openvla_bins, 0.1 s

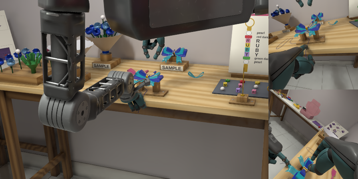R 67 -131 1474, -8 92 38, -97 -16 19, 5, tips 15 32 124, 15 61 125, 7 44 74, -10 40 66. L 35 96 1410, 38 85 37, 8 37 -92, 0, tips 30 -82 89, 30 -148 90, 5 -41 64, -10 -38 59. Base. Camera 1348, -6 -94 -34

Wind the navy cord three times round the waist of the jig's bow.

128 128 128 128 128 128 15 128 128 128 128 128 128 128 128 128 128 128 128 128 128 128 128 128 128 1 128 128 128 128 128 128 128 128 128 128 128 128 128 128 128
